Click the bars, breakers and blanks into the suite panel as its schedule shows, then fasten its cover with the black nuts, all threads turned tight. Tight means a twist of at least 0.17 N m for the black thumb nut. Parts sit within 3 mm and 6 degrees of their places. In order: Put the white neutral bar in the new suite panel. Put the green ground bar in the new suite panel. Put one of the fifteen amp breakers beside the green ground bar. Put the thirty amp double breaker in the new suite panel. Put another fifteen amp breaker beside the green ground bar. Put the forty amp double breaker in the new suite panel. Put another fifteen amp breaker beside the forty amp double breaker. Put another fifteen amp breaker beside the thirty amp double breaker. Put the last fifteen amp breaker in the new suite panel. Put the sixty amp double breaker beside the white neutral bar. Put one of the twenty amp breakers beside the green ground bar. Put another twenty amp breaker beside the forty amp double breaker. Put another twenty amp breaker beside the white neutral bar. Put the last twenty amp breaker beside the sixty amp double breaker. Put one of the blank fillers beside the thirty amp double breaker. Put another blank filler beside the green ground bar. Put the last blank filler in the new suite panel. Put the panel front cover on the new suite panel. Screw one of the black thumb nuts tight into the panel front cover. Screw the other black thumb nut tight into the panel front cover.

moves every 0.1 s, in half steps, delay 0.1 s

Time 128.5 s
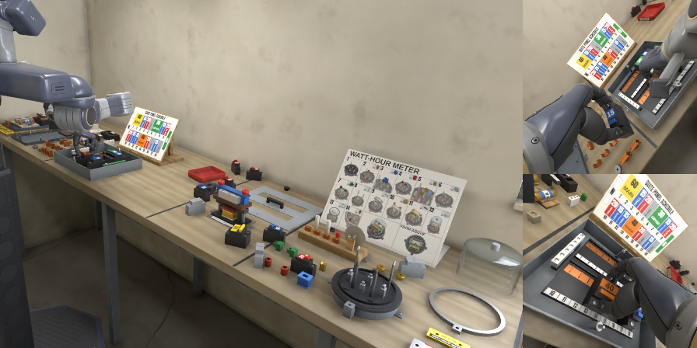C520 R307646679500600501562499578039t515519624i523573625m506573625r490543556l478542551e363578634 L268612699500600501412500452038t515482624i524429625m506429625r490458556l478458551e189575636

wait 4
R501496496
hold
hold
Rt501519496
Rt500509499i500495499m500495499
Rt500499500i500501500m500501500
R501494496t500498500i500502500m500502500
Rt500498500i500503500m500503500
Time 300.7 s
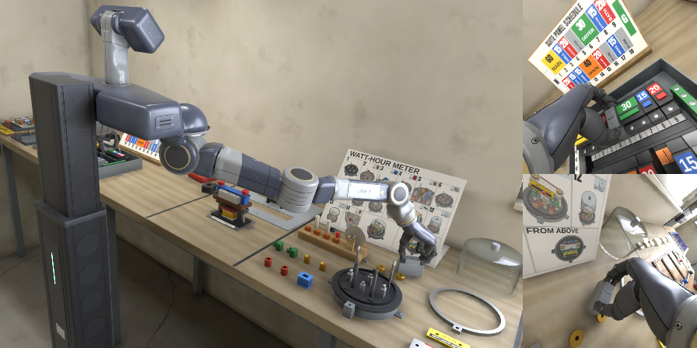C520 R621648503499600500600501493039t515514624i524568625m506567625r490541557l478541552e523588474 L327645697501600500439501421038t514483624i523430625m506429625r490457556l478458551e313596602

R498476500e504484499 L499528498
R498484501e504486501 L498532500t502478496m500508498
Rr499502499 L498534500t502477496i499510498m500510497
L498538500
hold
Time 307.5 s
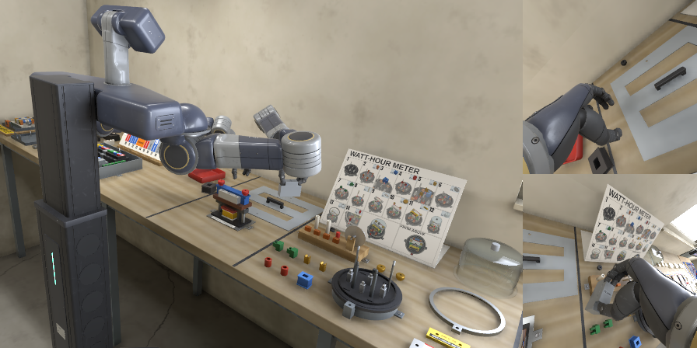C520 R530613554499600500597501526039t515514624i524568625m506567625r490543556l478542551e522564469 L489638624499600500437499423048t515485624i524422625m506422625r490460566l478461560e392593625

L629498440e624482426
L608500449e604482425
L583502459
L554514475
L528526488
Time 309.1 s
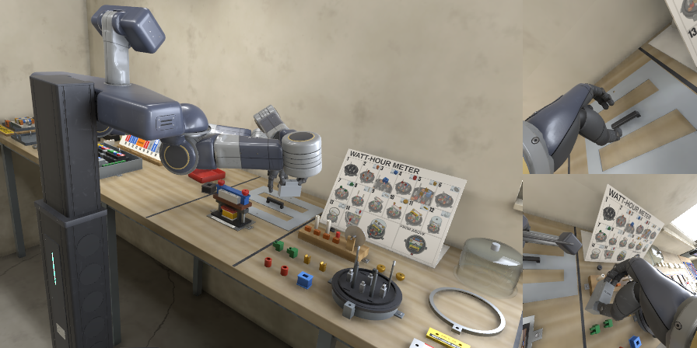C520 R530613553499600500597501526039t515514624i524568625m506567625r490543556l478542551e522564469 L522643610500600500436500423048t515485624i524422625m506422625r490460566l478461560e426590602

hold
hold
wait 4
L498504500t500496500i500504500m500504500
L498512500t500495500i500505500m500505500
L500524498t500495500i500505500m500505500
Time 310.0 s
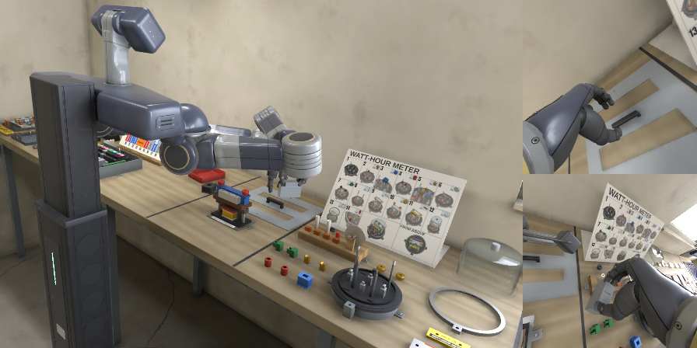C520 R530613553499600500597501526039t515514624i524568625m506567625r490543556l478542551e522564469 L521643610500600500436500423047t515484624i524422625m506422625r490460566l478461560e425590602

Rt502522496i498489497m500489496 L500534498t500495500i500505500m500505500
L499542498t500496500i500505500m500505500
L498542500t500496500i500505500m500505500
L498538501t500496500i500505500m500505500
L496532499t500495500i500505500m500505500
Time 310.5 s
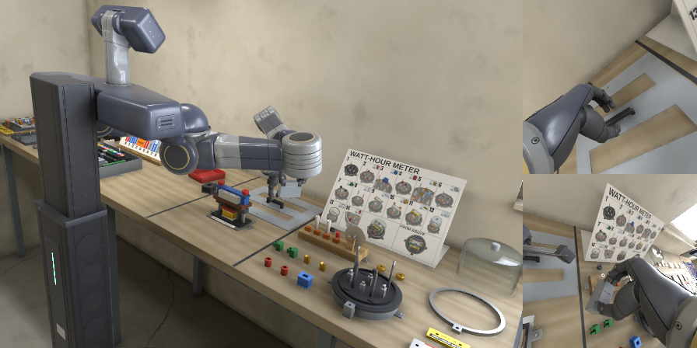C520 R530613553499600500597501526039t515514624i523568625m507567625r490543556l478542551e522564469 L522653610500600500436500423031t515477625i524431625m506431625r490460566l478461560e426595600

L496520499t500495500i500505500m500505500
L496510499t500495500i500505500m500505500
L498504500t500495500i500505500m500505500
Lt500495500i500505500m500505500
Lt500495500i500505500m500505500
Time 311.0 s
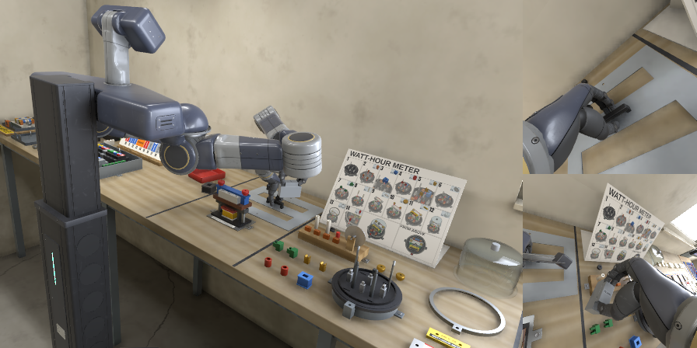C520 R530613553499600500597501526039t515514624i523568625m507567625r490543556l478542551e522564469 L522659610500600500436500423016t515470625i524439625m506439625r490460566l478461560e426597598

Lt500495500i500505500m500505500
Lt500495500i500502500m500501500
Lt500495498i499503499m500503498
Lt501486495i498507497m499507496r500500498l501500498
Lt502478491i498512495m499512494r500500497
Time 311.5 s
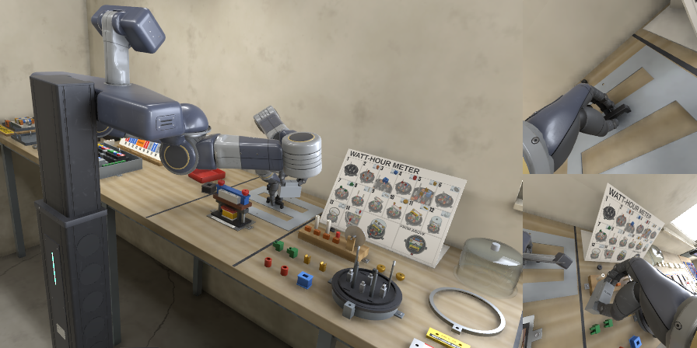C520 R530613553499600500597501526039t515514624i523568625m507567625r490543556l478542551e522564469 L522659610500600500436500423008t515466625i524442626m507442626r490460566l478461559e426597598

Lt502477490i498512495m499512494l501500497
Li498512495m499512494r500500497
Lr500500497l501500498
Lt502478491l501500498
L496492499r500500497l500500498
L496490499
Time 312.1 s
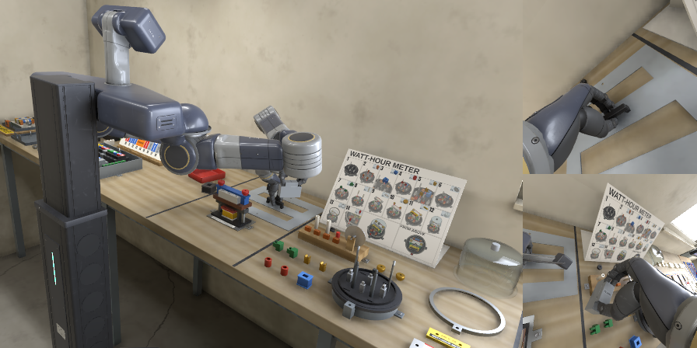C520 R530613553499600500597501526039t515514624i523568625m507567625r490543556l478542551e522564469 L522659610500600500436500423005t515464624i524444625m505443625r490460561l479461555e426597598

Lr500499497l500500498e506490500
hold
Ll500499498
hold
L496482499r500499499
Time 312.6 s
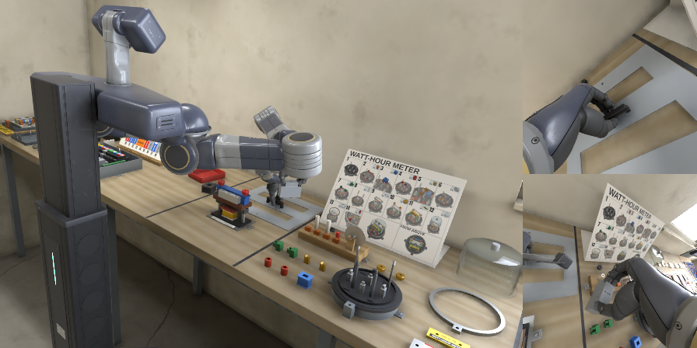C520 R530613553499600500597501526039t515514624i523568625m507567625r490543556l478542551e522564469 L522659610500600500436500423005t515464624i524444625m505443625r490459557l479460553e426596599

L496460499
L496428499r499499499l500499499
L496398499
L483384504500502500500e491454527
L460382511500506500500e472450546
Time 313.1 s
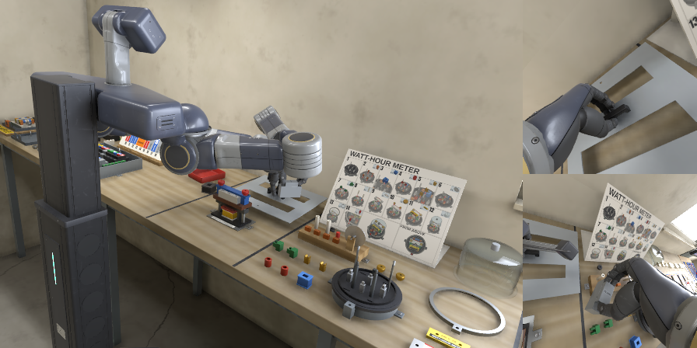C520 R530613553499600500597501526039t515514624i523568625m507567625r490543556l478542551e522564469 L522645610500600500436500423005t515464624i524444625m505443625r490458556l478459551e426591601

L432394522500510500500e444462564
L407412532500514500500e419476574
L391438538500518500500e405492573
L387466537500518502500e395502564
R495498503 L385486537500518502500e390514552
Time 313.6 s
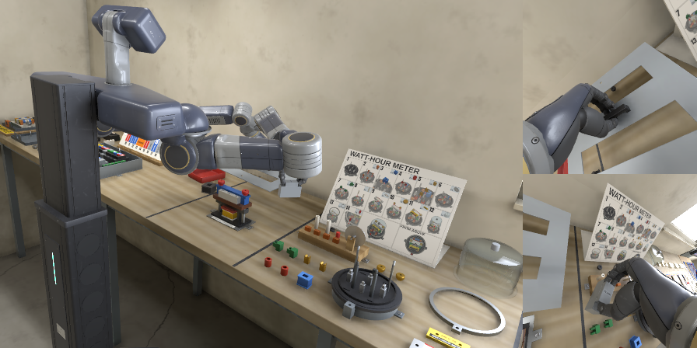C520 R530613553499600500597501526039t515514624i523568625m507567625r490543556l478542551e522564469 L504621617501600501428501430005t515464624i524444625m505443625r490458556l478459551e408583619

R491498512 L388494535498518501500e386520541
R474500539 L387496537498518501500e383522530
R454502577499500498500 L387498537500518500500e382522519
R437506608 L387496539500518500500e378524508
R427514626 L387496539498520501500e383522497
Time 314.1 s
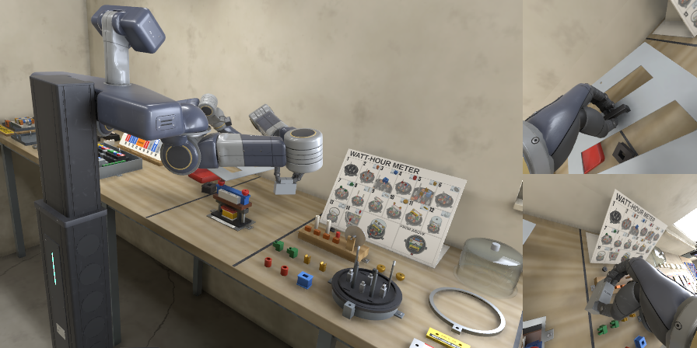C520 R525614562499600500597501526039t515514624i523568625m507567625r490543556l478542551e524564481 L473619627500600501418501443005t515464624i524444625m505443625r490458556l478459551e377588629

R424520629 L389496538498518501500e386518487
R422524629 L388496535500518500500e390520476
R424524629502498500500 L390494534500518500500e397524468
R424522629 L390494534500518502500e407520462
R427524626 L392494534500518502500e416518458
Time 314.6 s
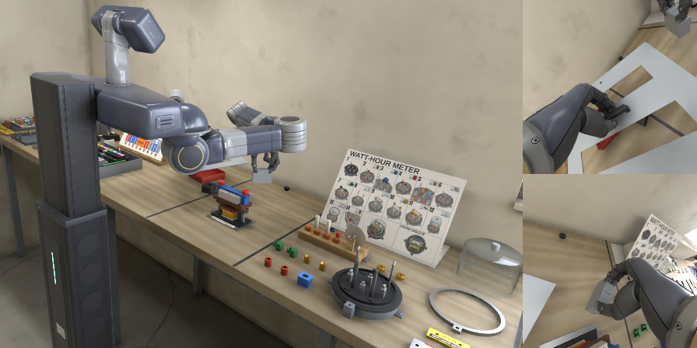C520 R505620598500600499597501526039t515514624i523568625m507567625r490543556l478542551e518566522 L443620638500600501409501458005t515464624i524444625m505444625r490458556l478459551e345595624

R429524624 L397494534500518500500e426516457
R435522609t500522496 L408496530500516500500e442512460
R449518588502498499500 L426498524500512502500e460506471
R467516558 L449506514500508502500e476510480
R484510531 L474518504500506500500e487514484
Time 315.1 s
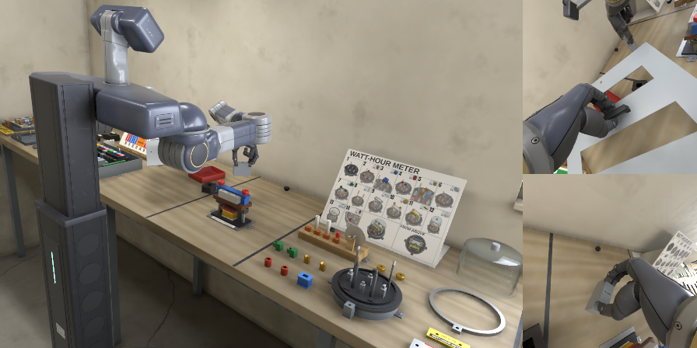C520 R487626630500600499597500526039t515514624i523568625m507567625r490543556l478542551e494571551 L416620647500600500404500472005t515464624i524444625m505443625r490458556l478459551e326599613

R495504511 L490520499
L499510498
R501500496 L501500496
Li497512495r500499499
hold
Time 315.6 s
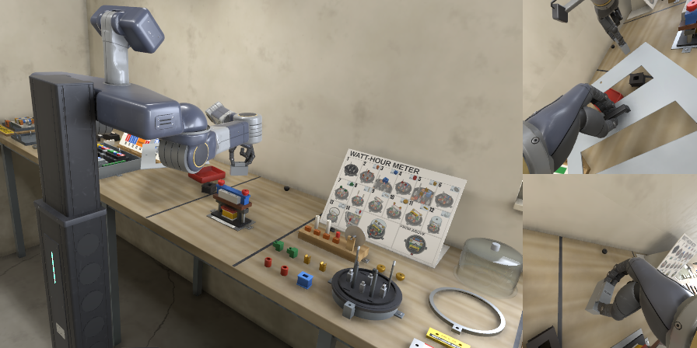C520 R485628635500600500596500527039t514514624i523568625m507567625r490543556l478542551e490572554 L413625648500600500403500475005t515464624i524444625m505444625r490458556l478459551e324602609

hold
hold
hold
R502498492t502522496 L501496494
L502498492
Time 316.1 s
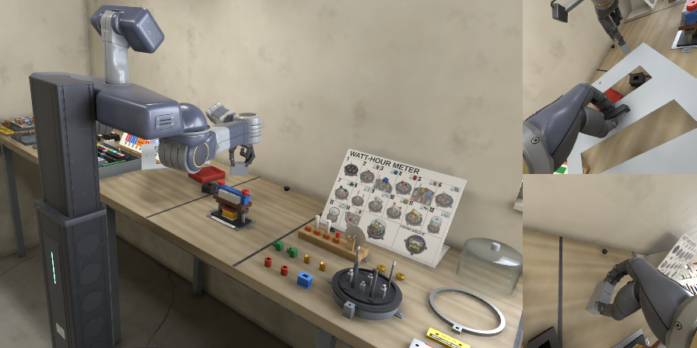C520 R485628635500600500596500527039t514514624i523568625m507567625r490543556l478542551e490572554 L413625648500600500403500475005t515464624i523444625m505444625r490457556l478459551e324602609

R501496494
L501494496
R501498496
hold
B499502503
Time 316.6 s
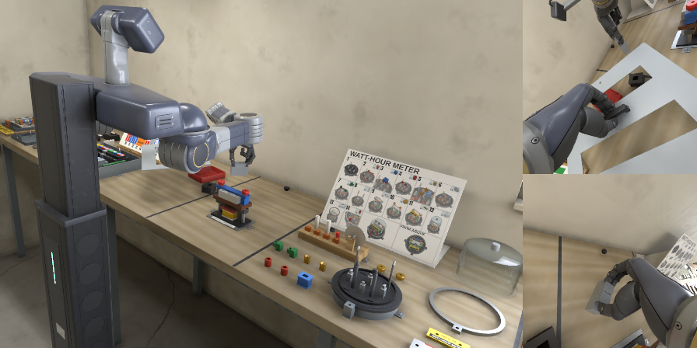C520 R485628634500600500596500527039t515514624i523568625m507567625r490543556l478542551e490572554 L413625648500600500403500475005t515464624i523444625m505444625r490457556l478459551e324602609

B497509512
B494520524
B491530536
B487538548
B484546558
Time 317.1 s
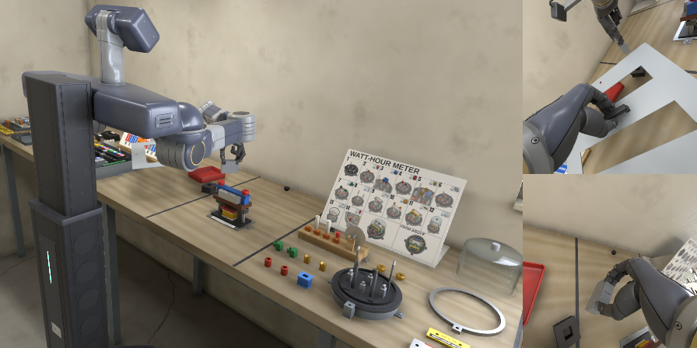C520 R470628642499600500594501533039t515514624i523568625m507567625r490543556l478542551e480572563 L398625651500600500405500468005t515464624i523444625m505444625r490457556l478459551e310602607

B482552565
B480555569
B479556572
B478557573
B479556572
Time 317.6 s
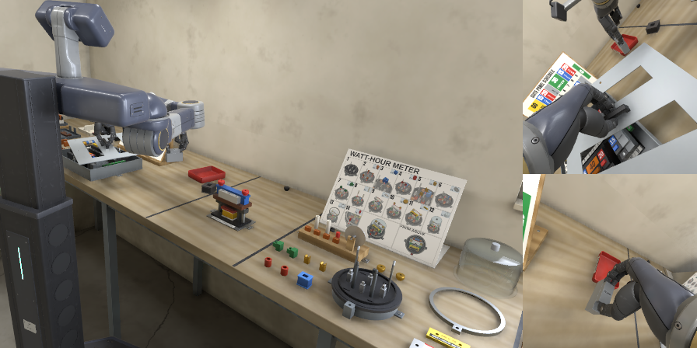C520 R404628664500600500583500555039t515514624i523568625m507567625r490543556l478542551e434572589 L332625655500600500416500446005t515464624i523444625m505444625r490457556l478459551e259603590

B481553568
B483548561
B485542553
B488534543
B492525532
